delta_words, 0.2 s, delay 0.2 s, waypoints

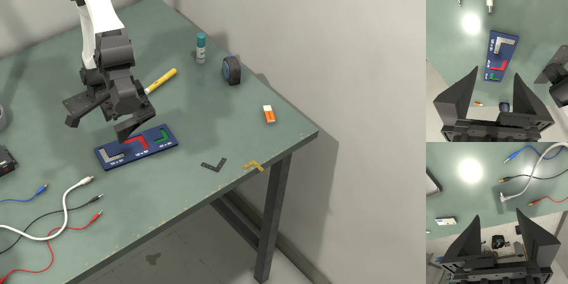R -553 1159 727, 8 100 -4, 81 -4 58, 75. L -193 1165 1109, 12 98 15, -49 -7 87, 75. Camera 1280, 3 73 68, 100 -4 0

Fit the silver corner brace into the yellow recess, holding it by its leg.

L left 1 away 1
